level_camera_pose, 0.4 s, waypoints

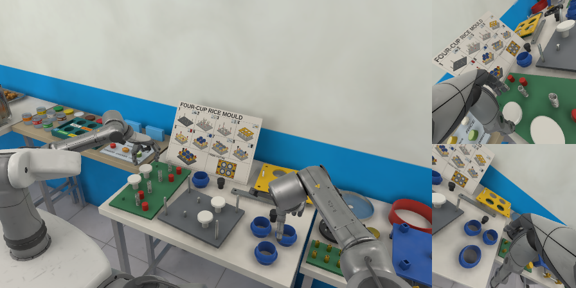R 225 703 704, 0 100 0, 51 0 86, 104, tips 9 -10 133, 25 112 135, 7 113 135, -11 113 131. L -282 788 1145, 0 100 0, -87 0 -49, 71, tips 12 -8 134, 26 -94 136, 7 -95 136, -11 -43 71. Base. Camera 893, 1 52 85, 100 -3 0
R556676426500600500551500586104t500500500i500500500m500500500r500500500 L430697536500600500413500451071t500500500i500500500m500500500r500500500 B500500500

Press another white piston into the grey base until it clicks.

L428699537500600500413500451071m500499500
